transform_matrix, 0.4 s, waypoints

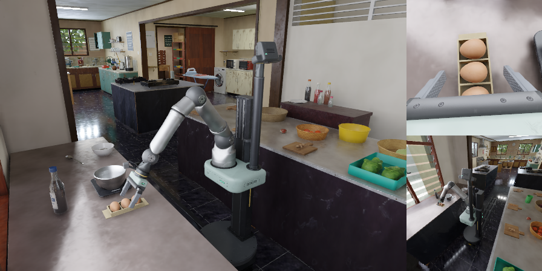R 667 71 43, 58 0 -82, 0 -100 0, 110. Base. Camera 977 1152 712, -53 -78 -32, -82 57 0
matrix: 0.817 -0.001 0.577 0.667 -0.002 -1.000 0.001 0.071 0.577 -0.001 -0.817 0.043; gripper: 0.110
base: 0.000 0.000 0.000

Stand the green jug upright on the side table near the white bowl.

matrix: 0.818 -0.002 0.576 0.594 -0.001 -1.000 -0.001 0.032 0.576 0.000 -0.818 0.164
